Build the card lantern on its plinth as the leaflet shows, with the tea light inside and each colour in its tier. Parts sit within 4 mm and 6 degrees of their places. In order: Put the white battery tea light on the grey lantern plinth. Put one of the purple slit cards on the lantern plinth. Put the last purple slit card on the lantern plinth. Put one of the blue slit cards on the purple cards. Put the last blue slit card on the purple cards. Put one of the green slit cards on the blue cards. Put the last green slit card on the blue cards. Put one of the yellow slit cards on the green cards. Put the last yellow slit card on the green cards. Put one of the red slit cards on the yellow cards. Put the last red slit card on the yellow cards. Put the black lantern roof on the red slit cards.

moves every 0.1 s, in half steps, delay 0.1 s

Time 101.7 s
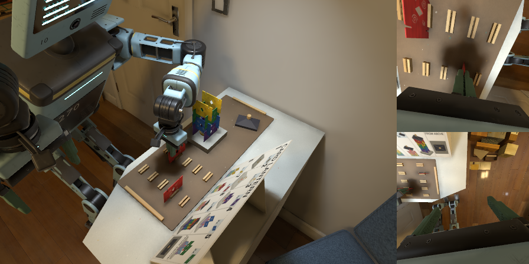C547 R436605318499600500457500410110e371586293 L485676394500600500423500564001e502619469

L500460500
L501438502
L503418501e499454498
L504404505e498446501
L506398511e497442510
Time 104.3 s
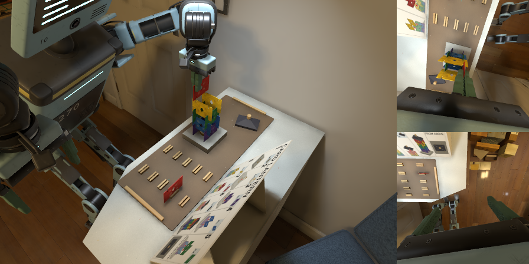C547 R436605318499600500457500410110e371586293 L506626425500600500422500562001e499591499

L500512500
L500512500
L501510502
L500510500
L500512500
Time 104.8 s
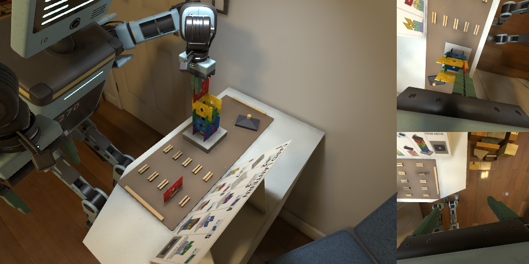C547 R436605318499600500457500410110e371586293 L506629425500600500422500562001e500593499

L500512500
L502510499
L500510500
L500510500
L500510500
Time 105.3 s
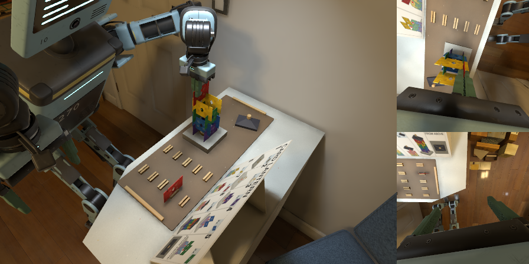C547 R436605318499600500457500410110e371586293 L506632425500600500422500562001e500595499

hold
hold
hold
L500502500500500500516
hold
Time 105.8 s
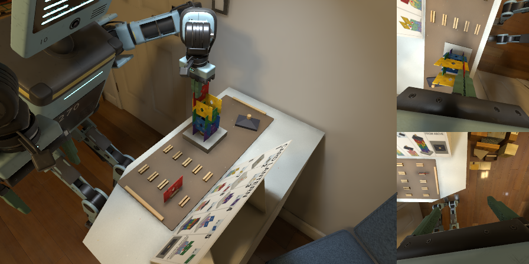C547 R436605318499600500457500410110e371586293 L506633425500600501422500562006e500595499

hold
hold
L500496500
L499474498e496482499
L498454494e494472489
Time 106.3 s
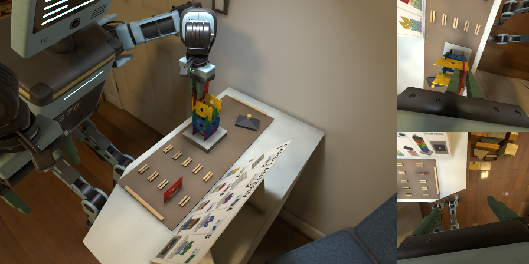C547 R436605318499600500457500410110e371586293 L506632425500600500422500562017e500595500

L493454475e497474472
L488470453e500480456
L480500429e502490434
L476528413e503502423
L474546407e501510417
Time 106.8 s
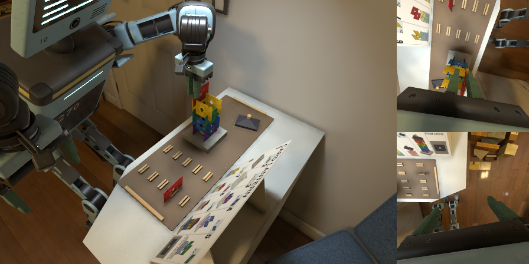C547 R436605318499600500457500410110e371585293 L502626413500600501422500562017e500589489

L475552409498502501500e499520418
L474558412e495524419
L476564413e491526419
L477564415e487530420
L475568415e483534419
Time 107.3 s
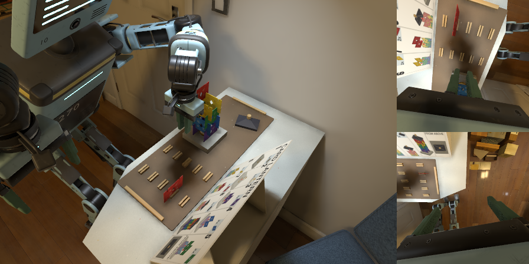C547 R436605318499600500457500410110e371586293 L495643386499600501422499563017e498596462

L476570417e478534425
L479570421e473534427
L480570424
L480566431
L486552448497502499500
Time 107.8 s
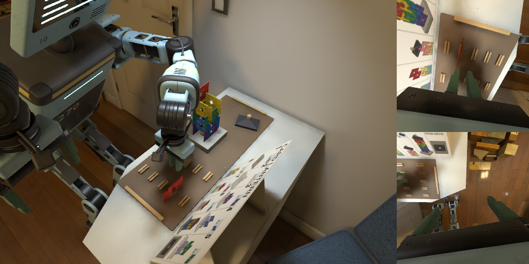C547 R436605318499600500457500410110e371585293 L490661366499600501422499563017e492604444

L493538467
L499520484
hold
L500500500
hold
L500504500
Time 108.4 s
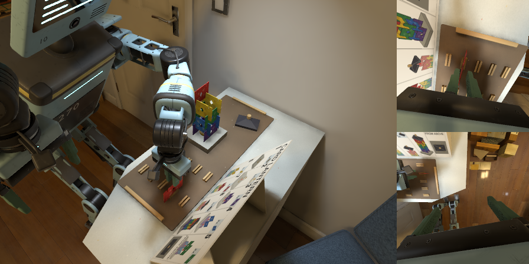C547 R436605318499600500457500410110e371585293 L488667360500600500423500564017e488609437

L500520500
L498536501502500499500
L498538501
L497530499
L500518500
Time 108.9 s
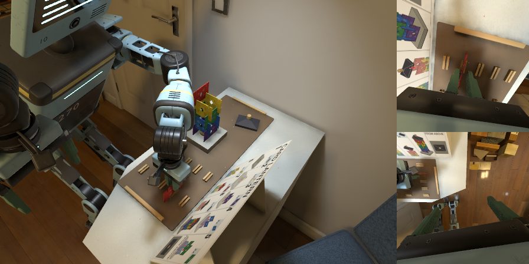C547 R436605317499600500457500410110e371585293 L488674360500600500423500564017e488613436

L500506500
hold
L500500500500500500483
hold
hold
hold
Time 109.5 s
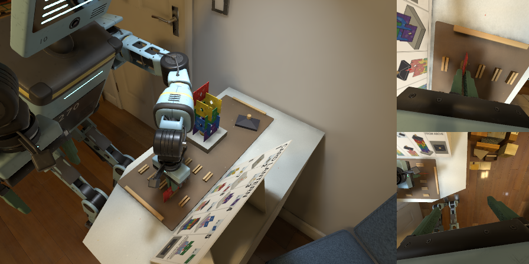C547 R436605318499600500457500410110e371585293 L488676360500600500423500564001e487614436

L500496500
L500480500e501482502
L501460502
L505440509
L510428518
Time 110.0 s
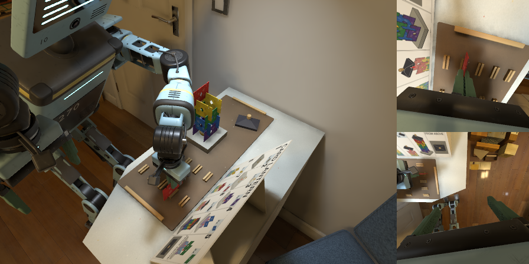C547 R436605317499600500457500410110e371586293 L488670360500600500423500564001e488609437

L517420532
Re500500500 L525416547e522450545
L530418555
L534422560
L535428564
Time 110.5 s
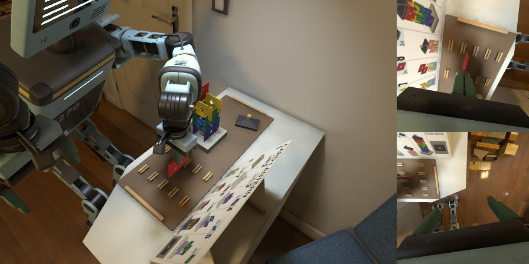C547 R436605318499600500457500410110e371586293 L494648371500600500423500564001e494598450

L538432567
L539436571e515466562
L541440575e513468568
L541446577e511476568
L544452580e510482571
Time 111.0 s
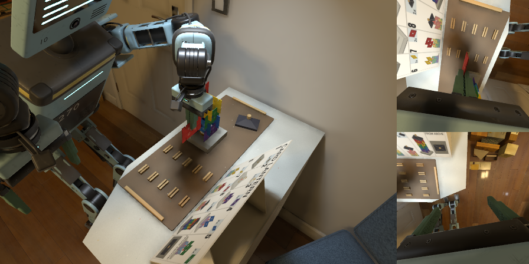C547 R436605318499600500457500410110e371586293 L505630391500600500423500564001e498590468

L546460584
L546472586
L545486582e501490571
L543498576e496486569
L534508560e497496554
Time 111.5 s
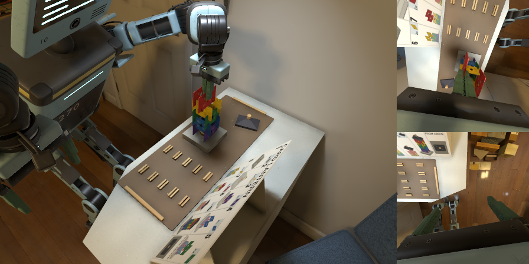C547 R436605318499600500457500410110e371586293 L517622414500600500423500564001e499587488

L523512541
L511508519
hold
hold
L500500500500498500500
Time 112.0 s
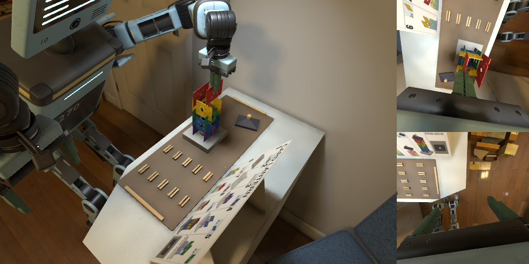C547 R436605318499600500457500410110e371586293 L521624422500600500423500564001e499588493

L500504500500496500500
L500508500500496500500
L500510500
L500512500
L500512500
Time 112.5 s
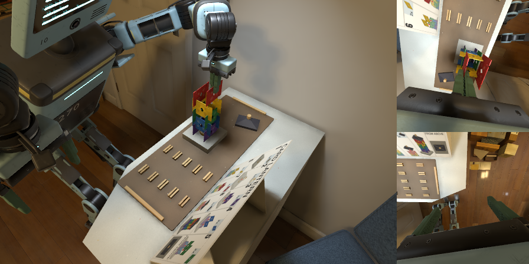C547 R436605318499600500457500410110e371586293 L521625422500600500422500562001e499589493

L500512500
L500510500
L500510500
L500510500
L500512500
